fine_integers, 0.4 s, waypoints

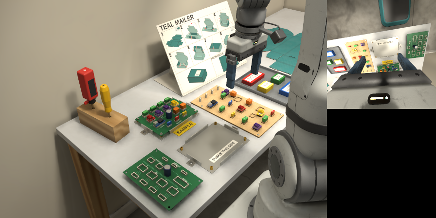R 351 -249 275, 0 0 -100, 6 100 0, 94. Base. Camera -37 409 715, 59 -55 -59, -70 -71 -4
35105,-24877,27548,1015,31396,-15,9393,0,0,0

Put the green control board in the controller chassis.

37452,-22604,14347,8554,30214,-10,4393,-4,0,0
